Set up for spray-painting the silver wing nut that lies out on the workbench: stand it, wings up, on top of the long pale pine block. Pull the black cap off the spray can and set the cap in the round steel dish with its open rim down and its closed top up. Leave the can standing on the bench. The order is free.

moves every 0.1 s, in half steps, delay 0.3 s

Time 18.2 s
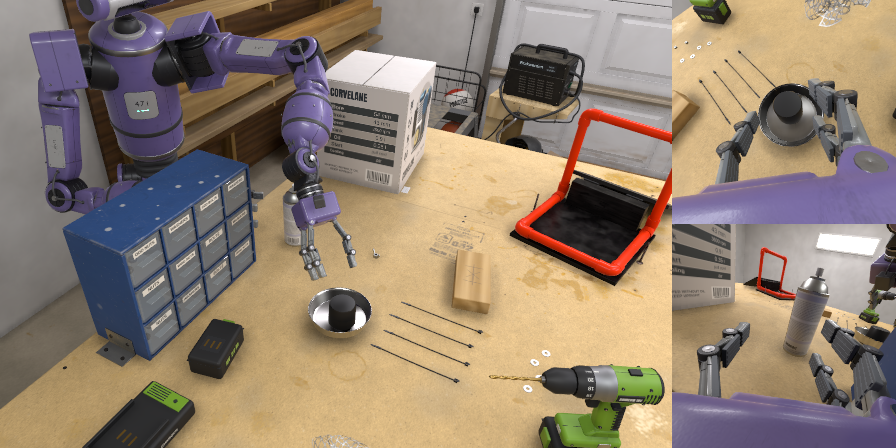C535 R450700566600502496496500400095e305706584 L505686481533571438412500453078e485604595

Re521556523 Le516528512
Re522554521 Le514528511
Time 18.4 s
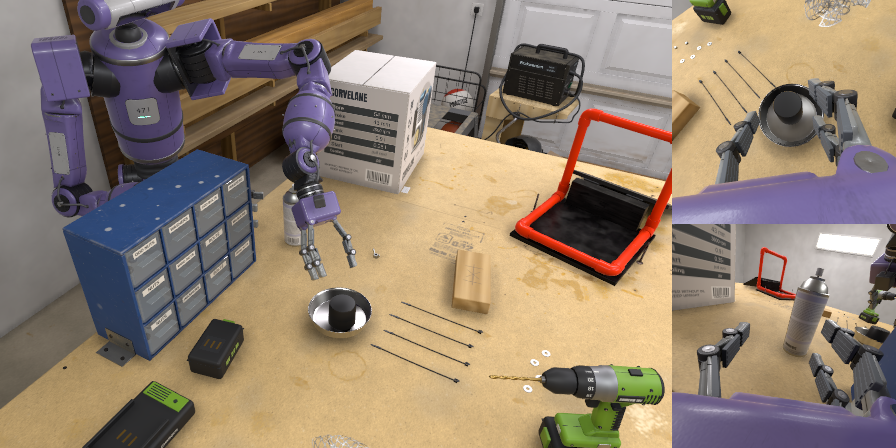C535 R450700566600502496496500400095e307712588 L505686481533571438412500453078e488606596

R502498499e523552518 L500500500e511530510
Re524550514 Le509532511
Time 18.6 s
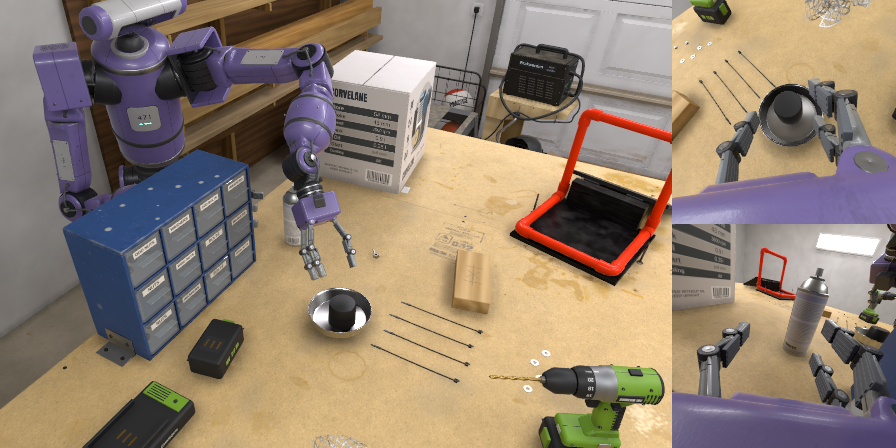C535 R450700566600502496496500400096e309719591 L505686481533571438412500453078e490608597

Re525548511 L502500499e508532509
Re525546511 Le507532510
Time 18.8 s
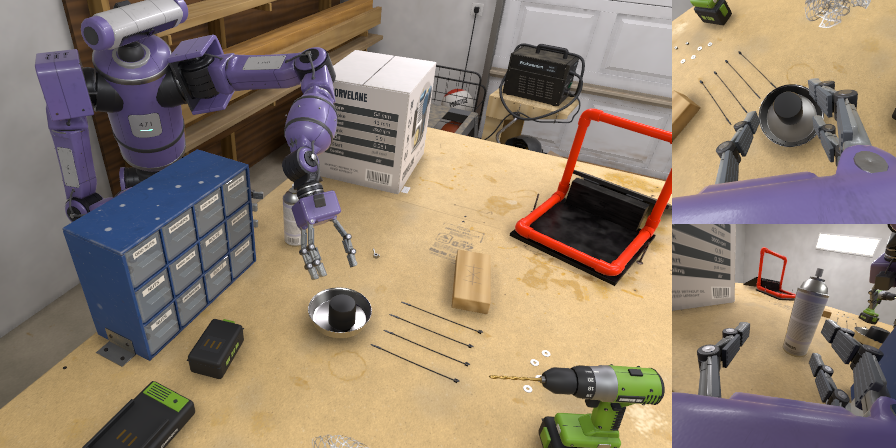C535 R450700566600502496496500400096e311725593 L505685481533571438412500453078e491612598

R500500500e524544509 Le506532508
Re523542507 L500502500e506532508
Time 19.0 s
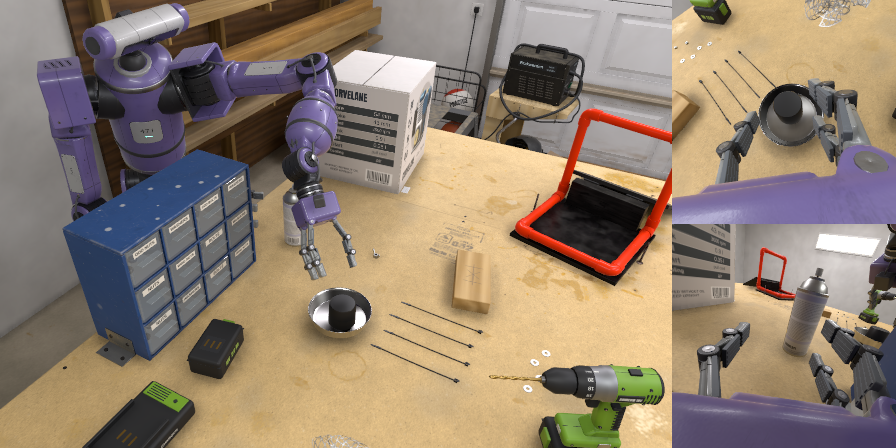C535 R450700566600502496496500400095e314730594 L505686481533571437412500453078e492615599

R501500502e524540505 Le505532507
R500502500e521536504 Le502528505
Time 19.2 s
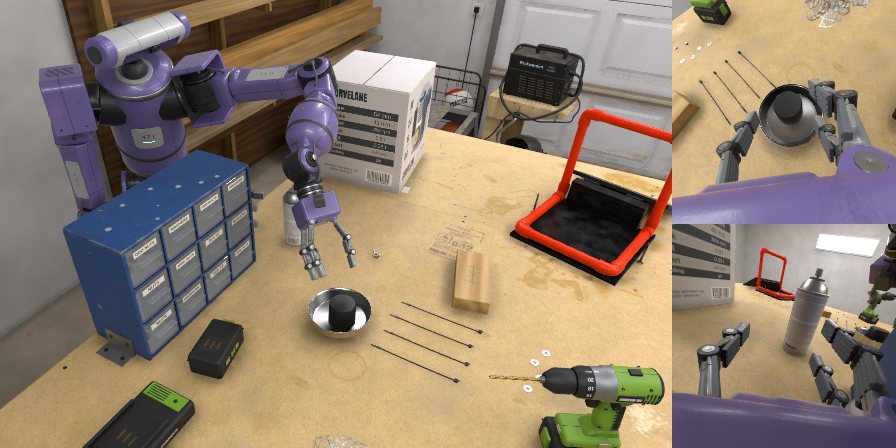C535 R450700566600502496496500400095e317735596 L506686481533571438412500453078e493619600

Re519528503 Le502522504
R500500500e513520501 Le502518504
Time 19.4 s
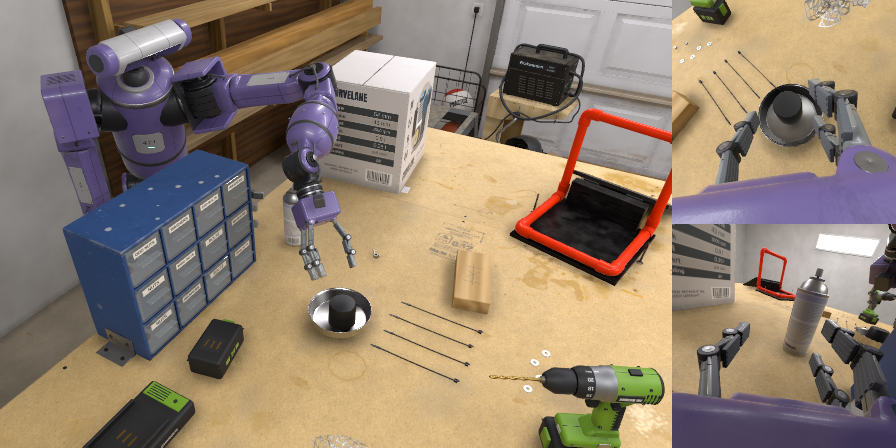C535 R450700566600502496496500400095e320740596 L505686481533571438412500453078e494622601

Re509516500 L499502498e501514502
L500506500e500508500
